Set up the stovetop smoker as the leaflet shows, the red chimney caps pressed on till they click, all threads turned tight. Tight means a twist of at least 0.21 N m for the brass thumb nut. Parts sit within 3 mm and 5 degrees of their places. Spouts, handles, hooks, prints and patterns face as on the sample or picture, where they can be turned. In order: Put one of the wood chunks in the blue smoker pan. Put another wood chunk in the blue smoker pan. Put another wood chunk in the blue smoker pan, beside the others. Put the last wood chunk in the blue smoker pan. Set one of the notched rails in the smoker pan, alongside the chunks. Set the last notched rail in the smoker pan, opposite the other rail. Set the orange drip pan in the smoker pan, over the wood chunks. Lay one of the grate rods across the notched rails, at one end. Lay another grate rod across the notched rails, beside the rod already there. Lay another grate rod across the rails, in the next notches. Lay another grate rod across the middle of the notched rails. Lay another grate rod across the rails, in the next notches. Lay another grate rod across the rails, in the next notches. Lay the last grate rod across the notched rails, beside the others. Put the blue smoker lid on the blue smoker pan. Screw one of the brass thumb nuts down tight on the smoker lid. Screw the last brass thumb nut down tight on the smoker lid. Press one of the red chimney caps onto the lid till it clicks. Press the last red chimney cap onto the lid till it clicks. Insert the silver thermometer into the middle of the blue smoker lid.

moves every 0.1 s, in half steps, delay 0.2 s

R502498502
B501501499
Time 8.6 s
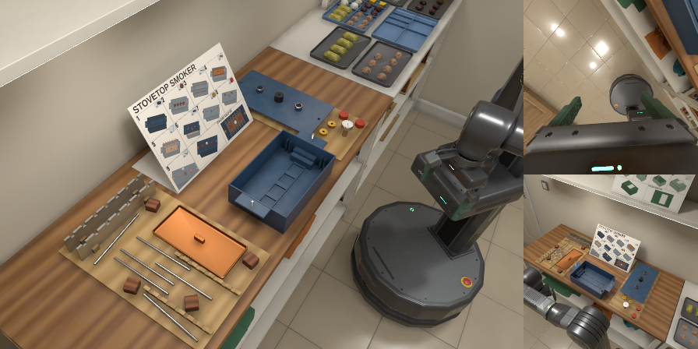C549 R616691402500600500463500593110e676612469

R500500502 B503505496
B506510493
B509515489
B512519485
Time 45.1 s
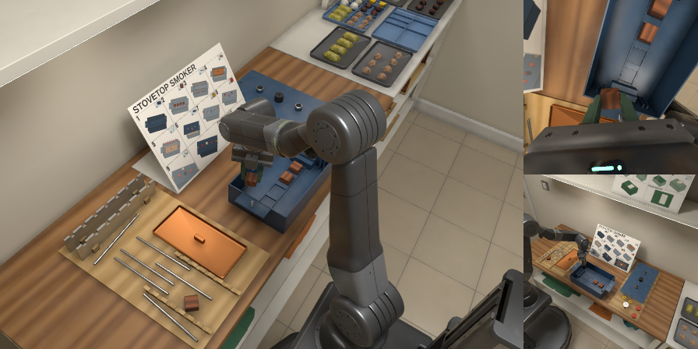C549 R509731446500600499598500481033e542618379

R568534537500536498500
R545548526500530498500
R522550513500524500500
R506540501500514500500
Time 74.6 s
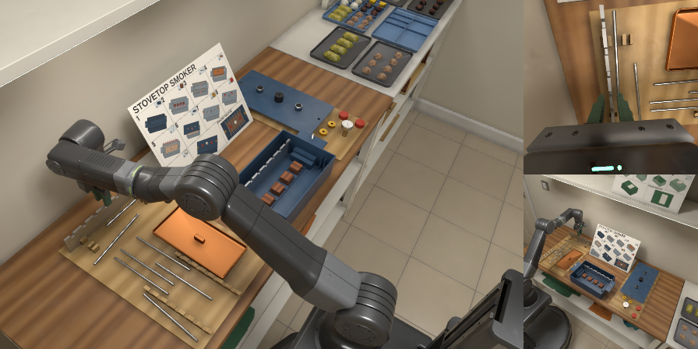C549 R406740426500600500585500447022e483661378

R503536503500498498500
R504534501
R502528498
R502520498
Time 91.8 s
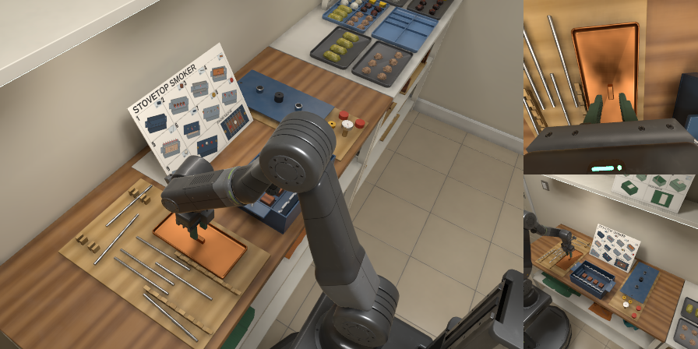C549 R472747408500600500555500584030e522622367

R502528498
R502536500
R502536500
R502530500
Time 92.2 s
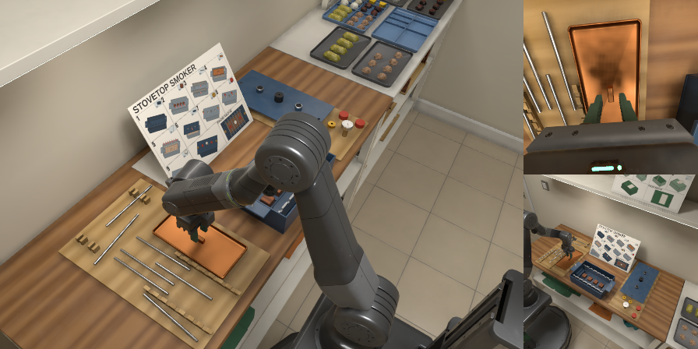C549 R472751408501600500555500584030e520623368

R502520498
R502508498
hold
hold
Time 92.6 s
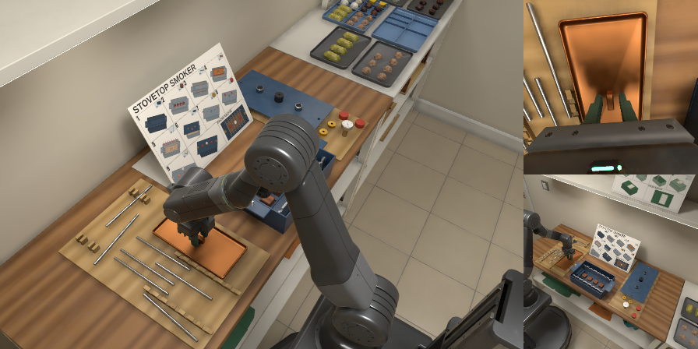C549 R472757409501600500555500584030e516626370

R500500498500502502470
hold
R502498500500500500500
R502498500
hold
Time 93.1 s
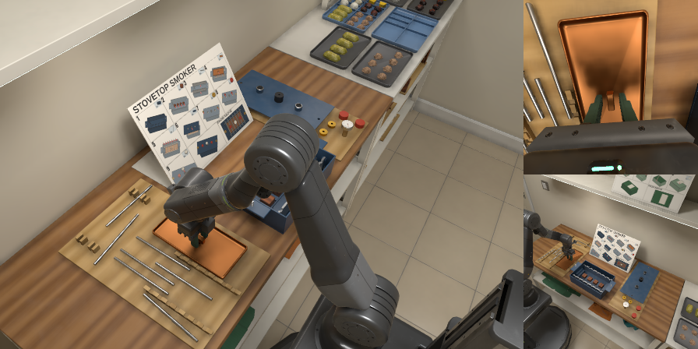C549 R472757408500600500555500583030e516626370

hold
hold
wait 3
R502482498500504500500
R502460500500510500500
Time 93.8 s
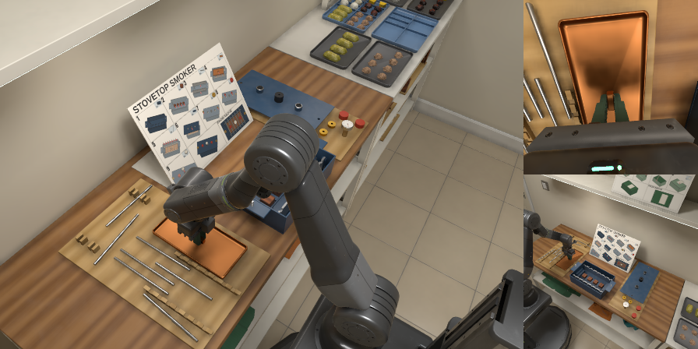C549 R472757408500600500555500583011e516626370

R503434503500520500500
R507420506500532500500
R514412511502536500500
R522416519502538500500
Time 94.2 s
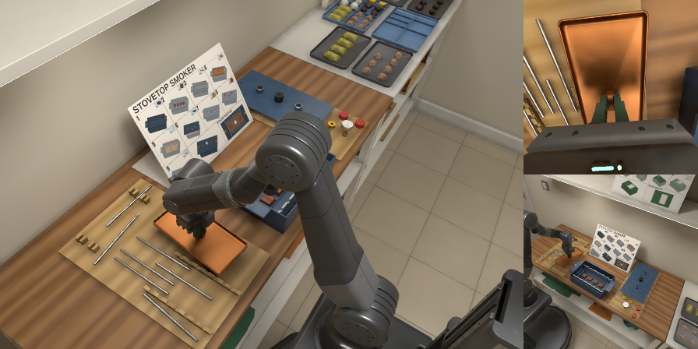C549 R473748409500600500564500577011e520623368

R534428530500538502500
R546442541500538502500
R557460549500538500500
R562476554500538498500
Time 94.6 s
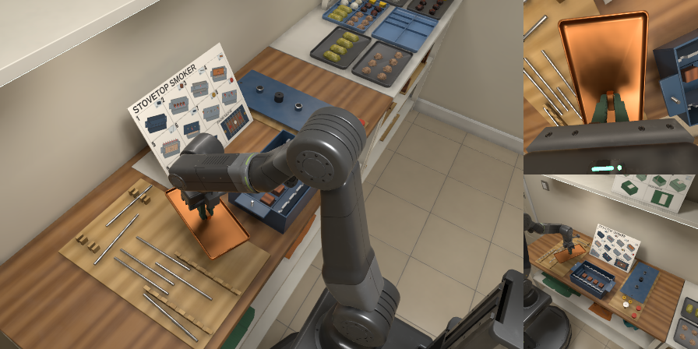C549 R478732414500600500583500555011e532617365

R563488557500538498500
R565494557500538500500
R565494557500538500500
R565492557502538500500
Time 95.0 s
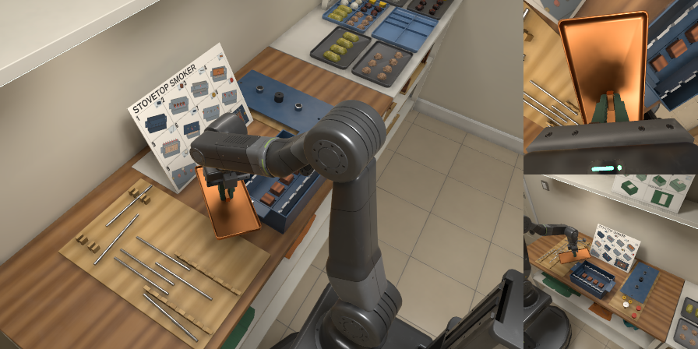C549 R491727426500600500596500529011e539615367

R565494557502538500500
R565494557500538500500
R565494557500538498500
R563494557500538498500
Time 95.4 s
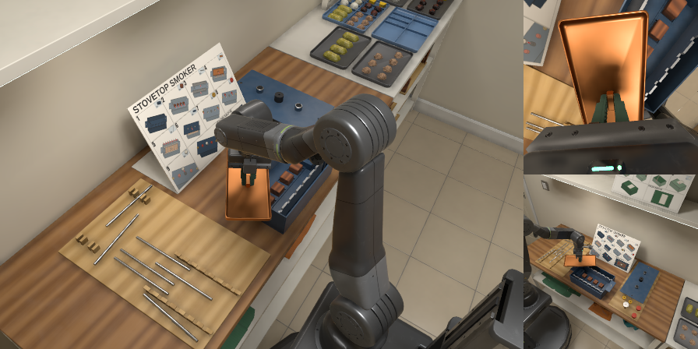C549 R505727439499600500600501500011e543615372

R564494555500538500500
R564494555502538500500
R564502555502538500500
R560512552500536500500
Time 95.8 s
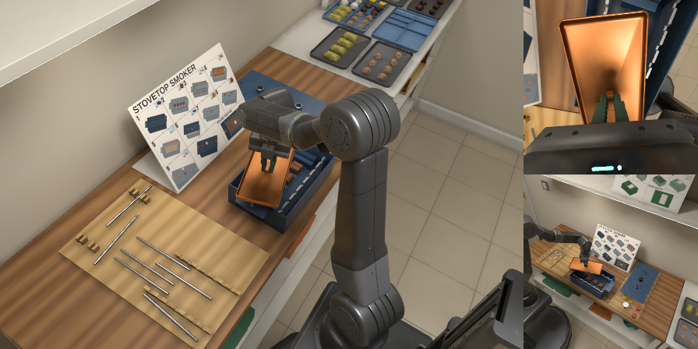C549 R517726450500600499597500475011e546617379

R546526541500532498500
R531534525500526498500
R514532511502516500500
R504522501
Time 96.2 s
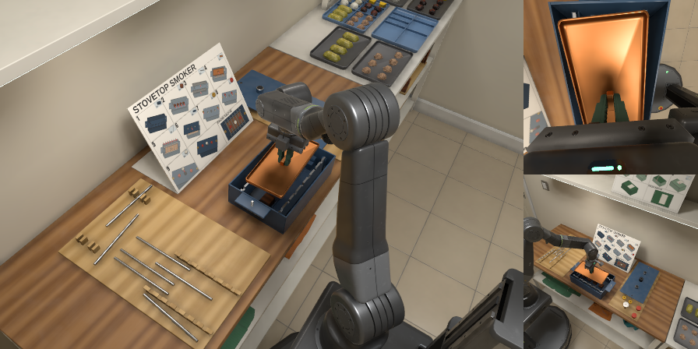C549 R531731462500600500585500448011e549619387

R499508496500500500500
hold
hold
hold
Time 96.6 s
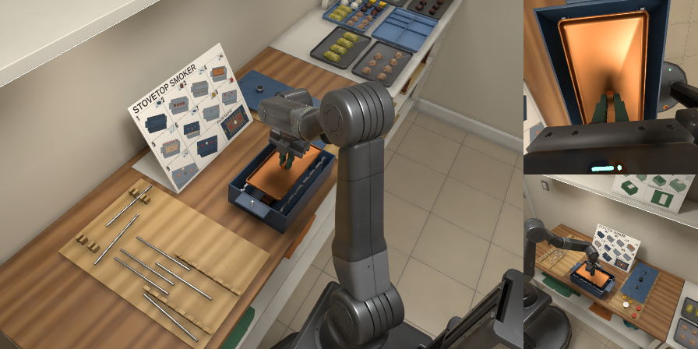C549 R532735463500600500583500444011e548621390

hold
hold
R499496496
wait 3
R501510496
R501524496
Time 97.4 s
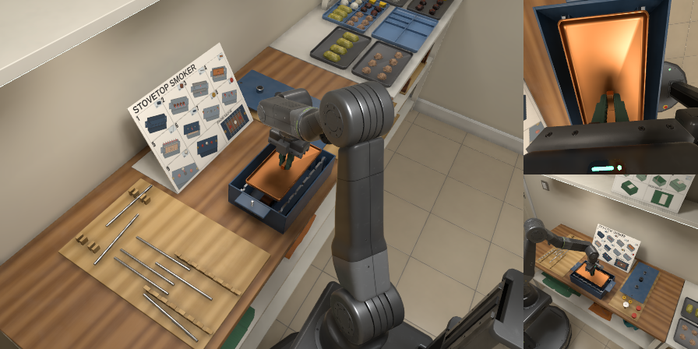C549 R531735463500600500583500444011e548621390

R500538498
R500542498
R500542498
R501538496
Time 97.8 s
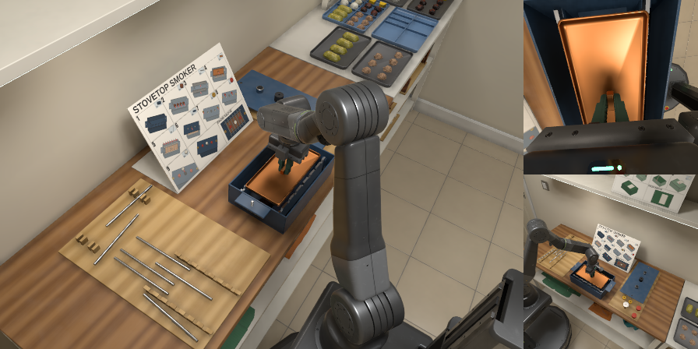C549 R531741463500600500583500444011e547623393

R501530496
R500518498
R500506498
hold
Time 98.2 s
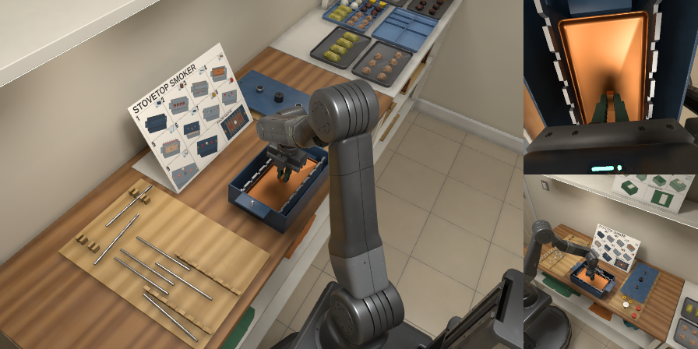C549 R531751463500600500583500444011e544626398

hold
R500498498500500500512
hold
hold
hold
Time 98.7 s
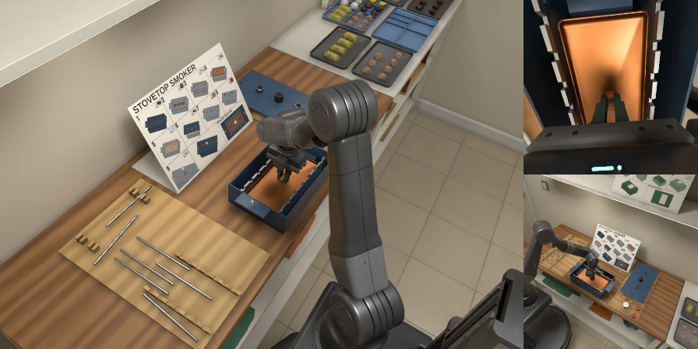C549 R532751463500600500583500444011e544627399

hold
hold
R501482496
R499462496500498500500
R492438492502488500500
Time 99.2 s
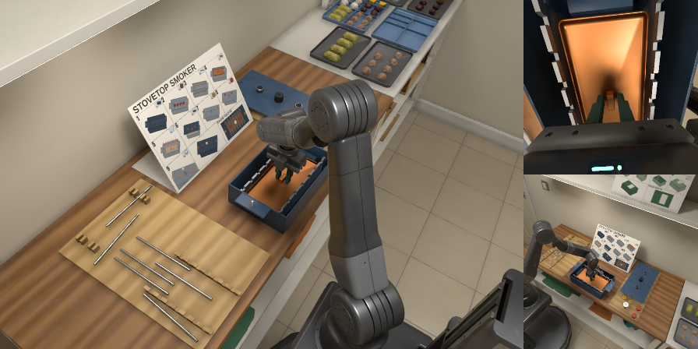C549 R531751463500600500583500444023e544627399

R481428486500474500500
R457440472500466500500
R434464457500464500500
R422484444500462500500
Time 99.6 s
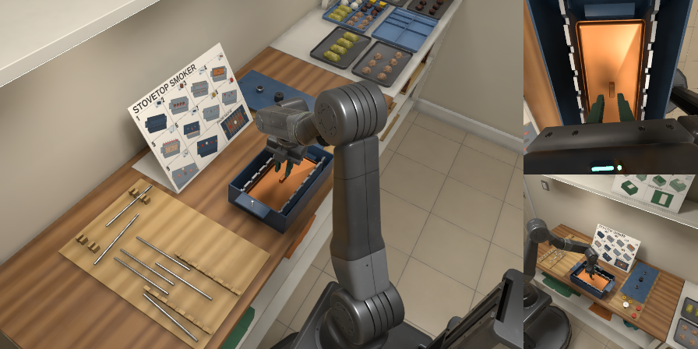C549 R529740461500600500588500452023e546622392

R424496436500462500500
R429502429500464500500
R435500424500464500500
R440500419500462502500
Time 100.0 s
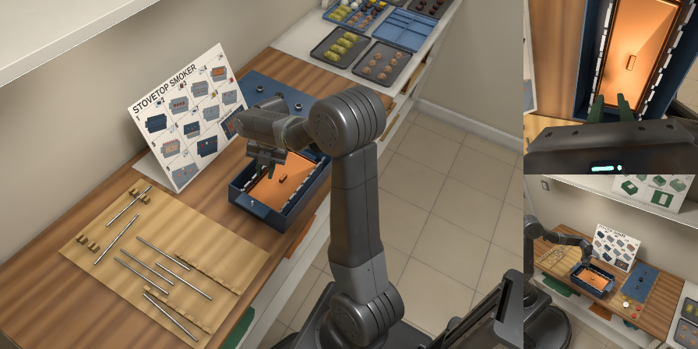C549 R514735451500600500598500478023e542619383

R445500416500462502500
R447500415500462500500
R449500413500462500500
R454502412498462500500
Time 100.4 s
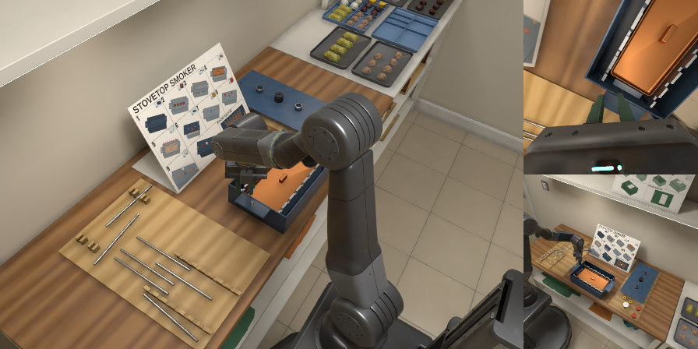C549 R501736434500600500600500506023e539617374

R456500411498464502500
R458500409500464502500
R458500409500462500500
R458500411500462500500
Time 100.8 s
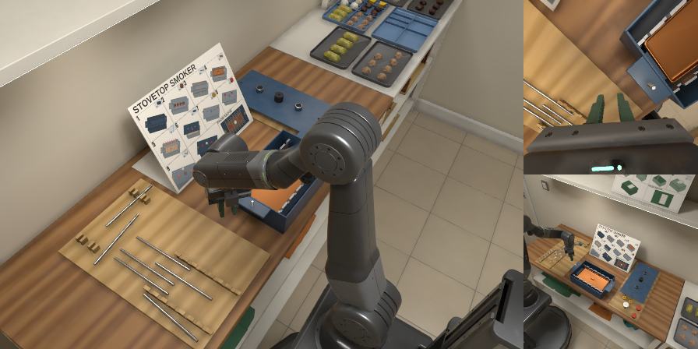C549 R490736415500600500594500534023e537615365

R458502411498462502500
R458502411498464502500
R458504411500464500500
R460514413500464500500
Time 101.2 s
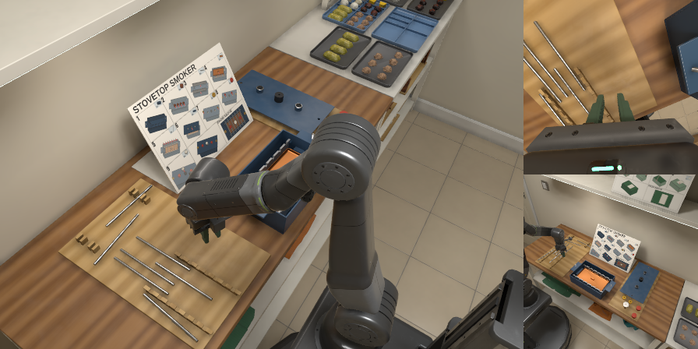C549 R480736395500600500581500559023e536614357

R464526422498464500500
R475538447498472502500
R488544473500480502500
R498536491
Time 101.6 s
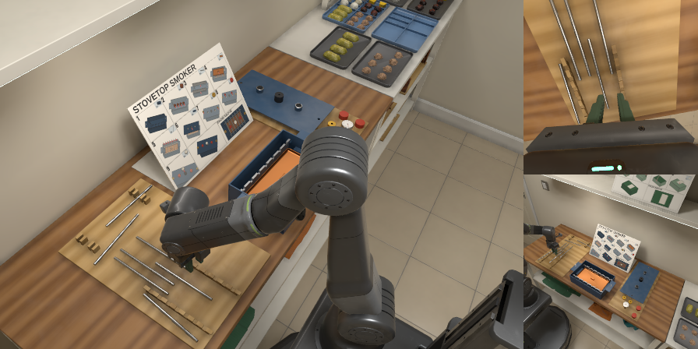C549 R473739379500600501564499577023e531616351

R500526498
R502512500
hold
hold
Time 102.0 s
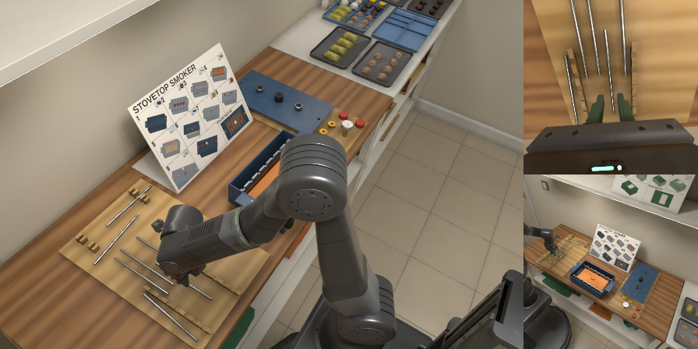C549 R470748373500600500554500584023e525618350

hold
hold
hold
R502500500
R502500502
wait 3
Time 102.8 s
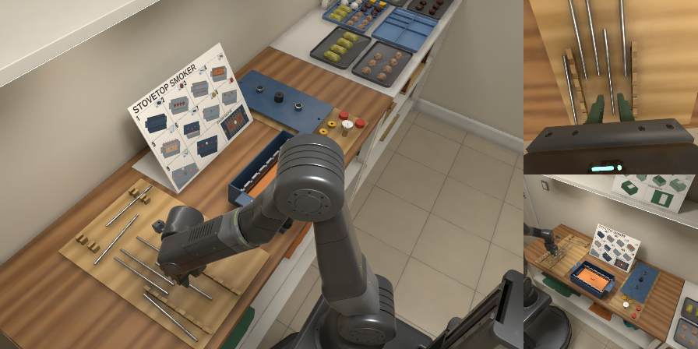C549 R470748374500600500554500584023e524618350

R504514501500498500500
R503528503498496500500
R502536502
R502534500
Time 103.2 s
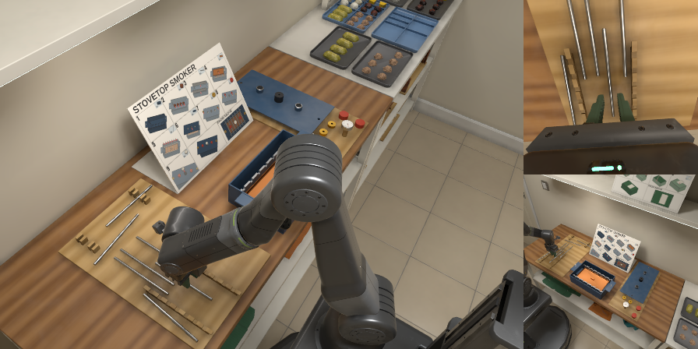C549 R470750374500600500554500584023e523619350

R502528500
R502520500
R502510500
hold
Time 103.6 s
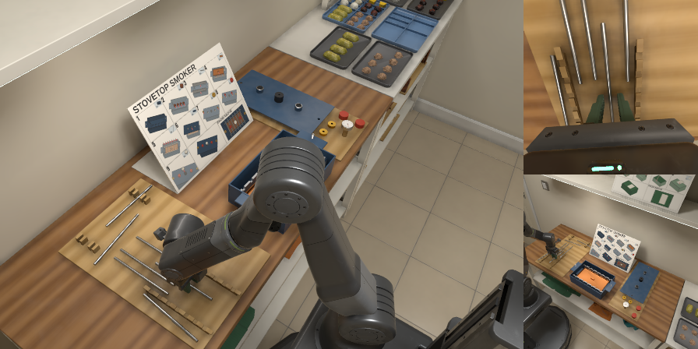C549 R470757374500600499553500585023e518622351

hold
R502500500500500500476
hold
hold
hold
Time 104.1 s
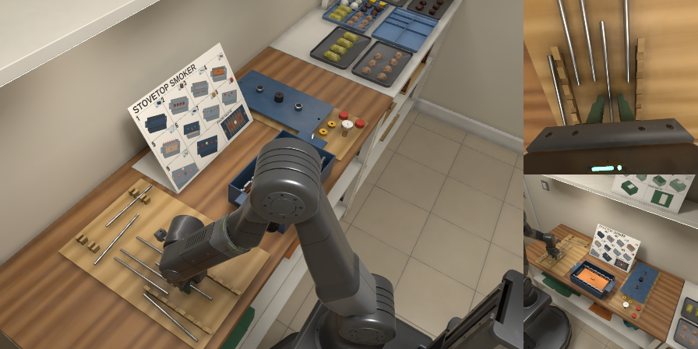C549 R470758374500600499553500585023e516623352

hold
hold
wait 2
R502480498
R502460500
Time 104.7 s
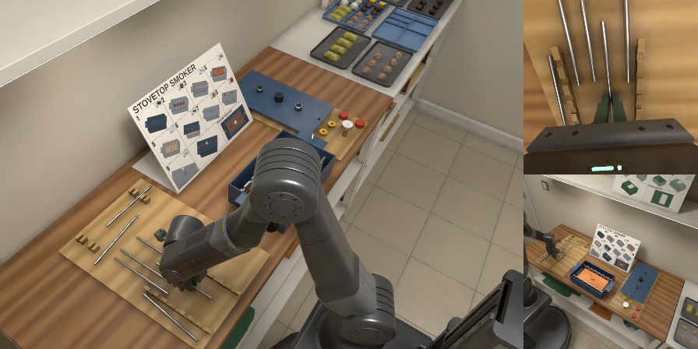C549 R470758374500600499553500585007e516623352

R503436503
R508420508
R518408520
R527408535
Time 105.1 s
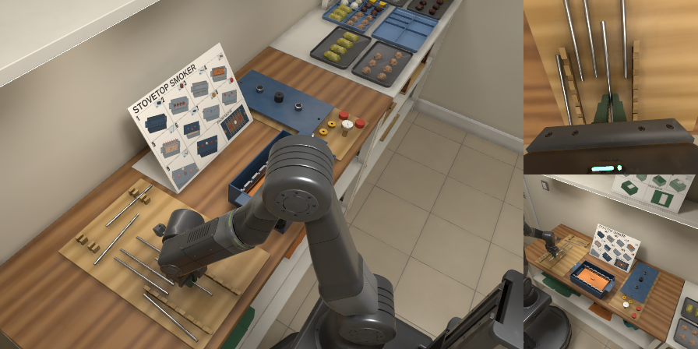C549 R470751374500600499553500585007e522619351

R541426554
R554450571
R564476582502502500500
R567492586
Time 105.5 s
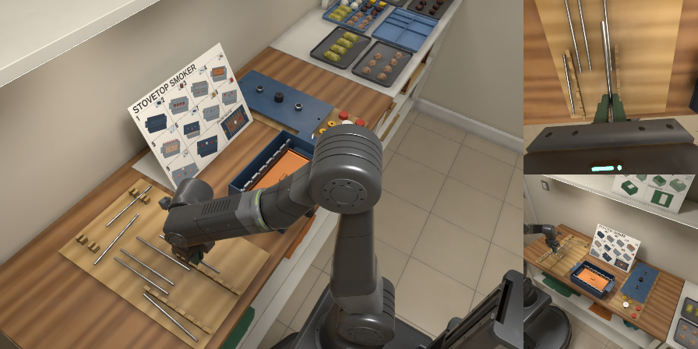C549 R474734380500600499553501585007e539613351

R567500586
R567502586500500498500
R567502586
R565502588
